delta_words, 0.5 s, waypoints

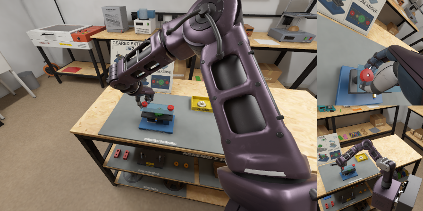R -62 363 419, 0 100 0, 62 0 78, 26, tips 12 19 105, 20 57 105, 5 58 105, -8 36 47, -18 35 43. Base. Head -24 42. Camera 492, 0 67 75, 100 0 0

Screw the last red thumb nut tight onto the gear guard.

R right 1 near 1 ccw 59 open 6t501498500i500504500m500504500r500499505l500498504 B500500500 E501500
